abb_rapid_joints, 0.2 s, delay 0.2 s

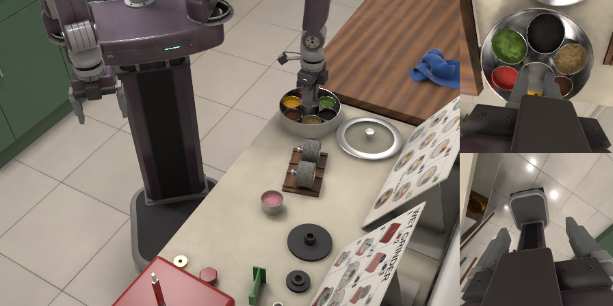R joints -14 17 12 132 0 19 13, 327 -123 256, 0 0 -100, 0 -100 0, 94. L joints 67 39 40 103 0 -2 -19, 171 455 74, 0 0 -100, 75 -66 0, 27. Torso joints 847. Camera 1374 62 1070, -72 8 -69, 17 98 -5
T_ROB_R: MoveAbsJ [-13.5,16.9,11.8,132.2,0.1,19.0,13.4], vmax, fine, tool0;
T_ROB_R: g_MoveTo 94.0;
T_ROB_L: MoveAbsJ [67.3,38.9,40.4,102.8,0.2,-2.1,-18.9], vmax, fine, tool0;
T_ROB_L: g_MoveTo 26.6;
Set_torso [846.9];

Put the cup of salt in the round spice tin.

T_ROB_R: MoveAbsJ [-13.5,17.3,12.0,132.2,0.1,18.6,13.5], vmax, fine, tool0;
T_ROB_L: MoveAbsJ [67.4,41.5,40.3,101.4,0.5,-3.3,-19.2], vmax, fine, tool0;
T_ROB_L: g_MoveTo 28.4;
Set_torso [849.4];
